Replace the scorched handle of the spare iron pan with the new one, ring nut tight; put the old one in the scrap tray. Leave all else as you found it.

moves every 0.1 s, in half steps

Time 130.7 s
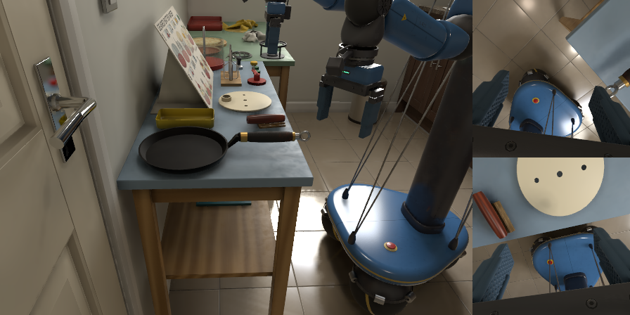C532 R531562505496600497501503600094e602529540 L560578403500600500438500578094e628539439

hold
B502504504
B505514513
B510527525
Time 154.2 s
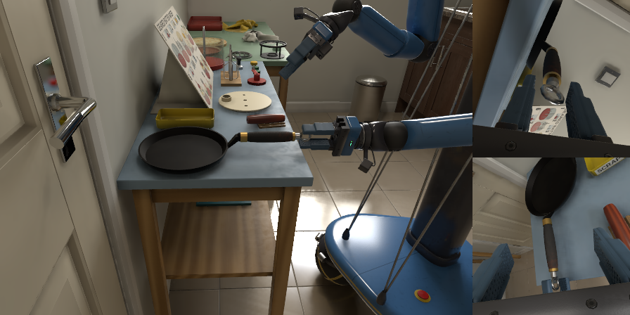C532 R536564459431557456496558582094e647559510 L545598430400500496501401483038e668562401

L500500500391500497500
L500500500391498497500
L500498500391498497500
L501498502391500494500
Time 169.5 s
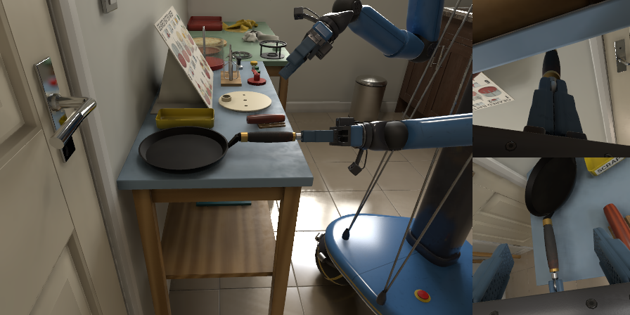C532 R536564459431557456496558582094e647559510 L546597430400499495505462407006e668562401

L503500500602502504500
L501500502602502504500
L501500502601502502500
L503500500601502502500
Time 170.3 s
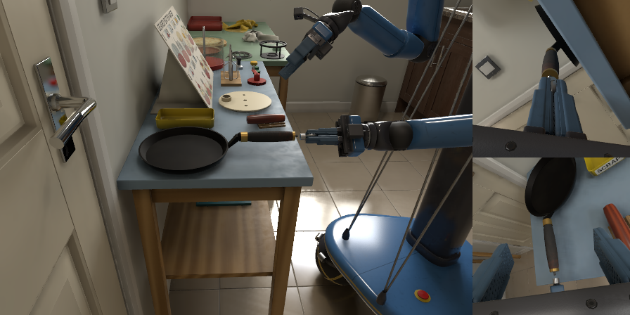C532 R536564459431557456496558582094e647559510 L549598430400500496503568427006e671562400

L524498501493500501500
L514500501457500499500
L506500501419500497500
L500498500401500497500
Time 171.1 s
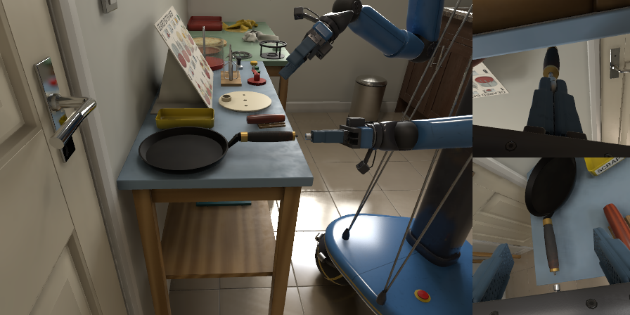C532 R537564459431557456496558582094e647559510 L552598431400500496503456410006e673562398

L500500500399498498500
L500500500399498498500
L500498500398500496500
L500498500400500495500
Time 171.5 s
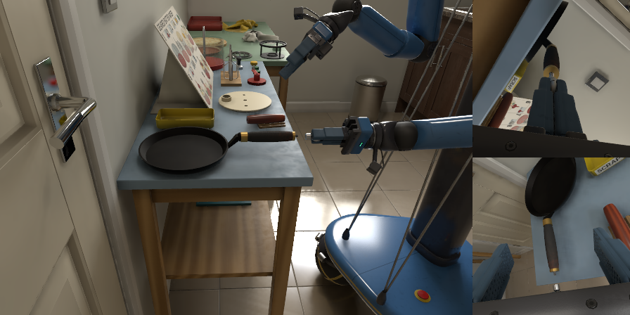C532 R536564459431557456496558582094e647559510 L552598431400500496502410457006e673562398

L500500500398500496500
L500500500398500496500
L500500500398500496500
L500498500398500496500
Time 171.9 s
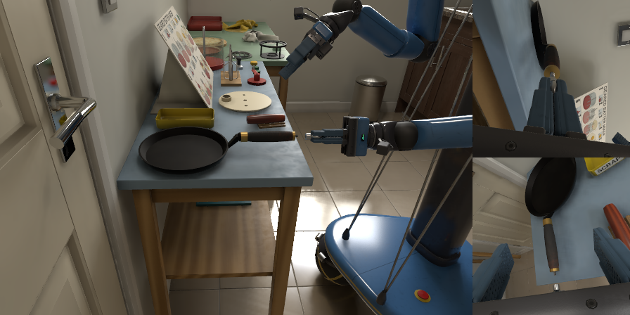C532 R536564459431557456496558582094e647559510 L552598431400500496498409542006e673562398

L500498500398500496500
L500500500398500496500
L500500500398500496500
L500500500399500498500
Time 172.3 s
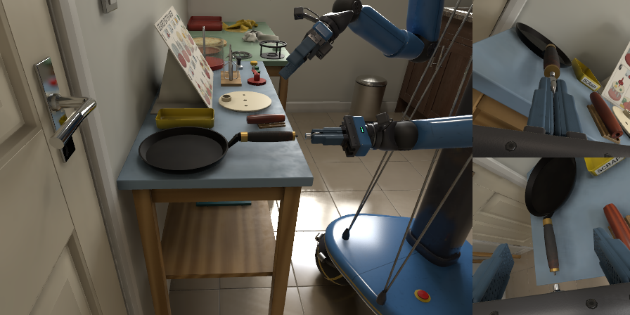C532 R537564459431557456496558582094e647559510 L552598431400500496496465594006e673562398

L500498500407500497500
L500498500441500497500
hold
hold
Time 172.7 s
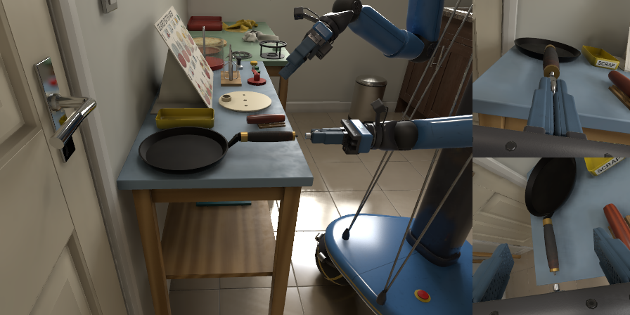C532 R536564459431557456496558582094e647559510 L552597431400500496496500600006e673562398

hold
L499500496500498497500
L496498493499498490500
L494496487502498480500
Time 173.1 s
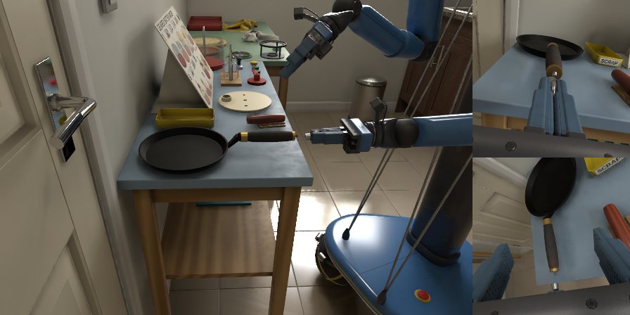C532 R536564459431557456496558582094e647559510 L551597429400506495495500600006e674562398

L492494481503496472500
L492494481501498470500
L492494484503498472500
L492494484501498470500
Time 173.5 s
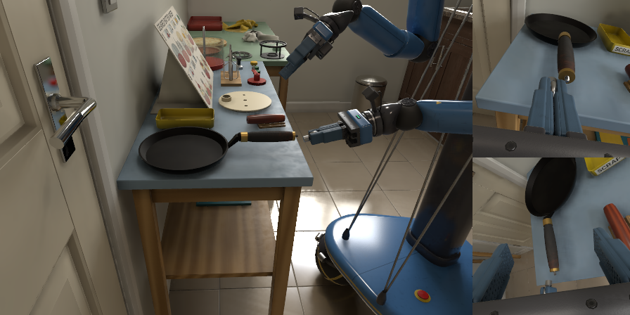C532 R537564459431557456496558582094e647559510 L549596425404527493493499600006e677561397

L492494481502498467500
L493494480503496466500
L493494480502496465500
L492494481502498465500
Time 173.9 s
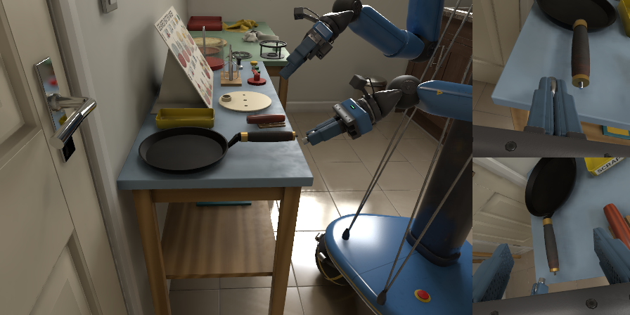C532 R537564459431557456496558582094e647559510 L548594420414551492490500600006e674562399

L490496482503498463500
L490498485503498463500
L487502490504498461500
L484506493505498462500
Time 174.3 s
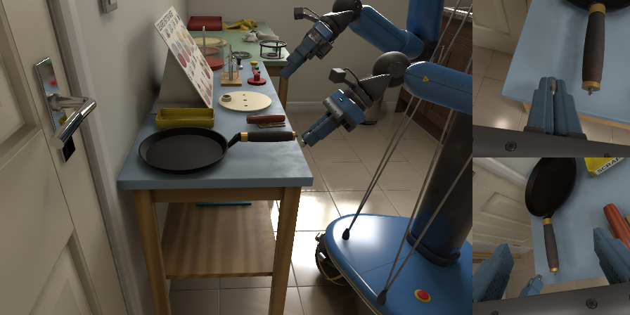C532 R537564459431557456496558582094e647559510 L545594418432573493489499599006e664562403

L484508493503498463500
L485510494503498463500
L483508496505498462500
L485508497505498462500
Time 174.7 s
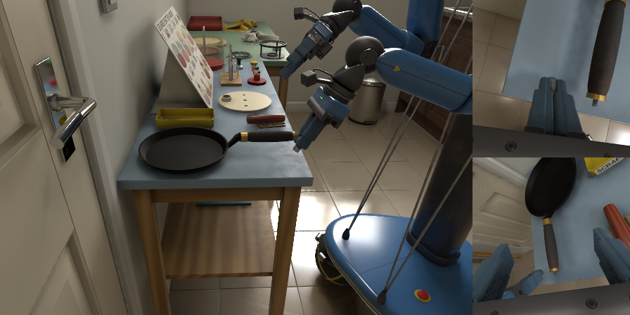C532 R537564459431557456496558582094e647559511 L542597417452588495488499599006e647560406

L485506497503498463500
L483506496503498463500
L485506494506498464500
L486506496505498465500
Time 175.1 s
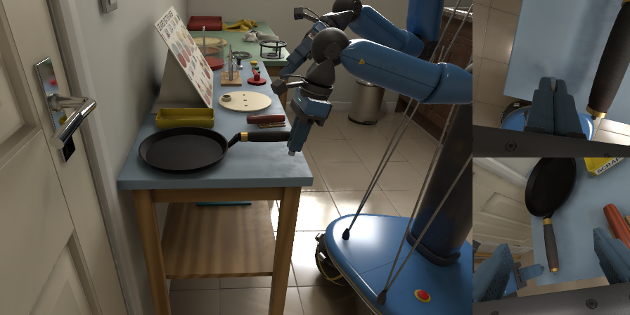C532 R536564459431557456496558582094e647559511 L538599416482598498486499599006e629555407

L487504497503498469500
L490506498502500475500
L493514498502500483500
L499522498501498492500
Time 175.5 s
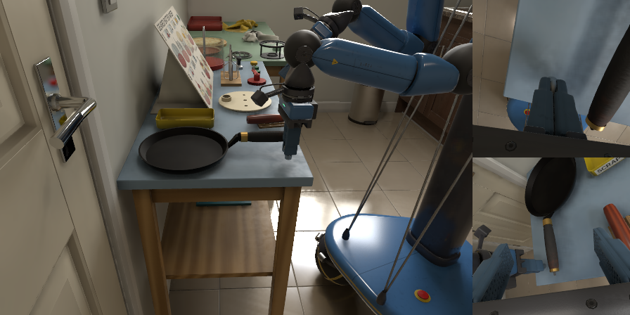C532 R536564459431557456496558582094e647559511 L536601415499600499485500599006e616548407

L500522500
L500518500502500499526
hold
L500502500
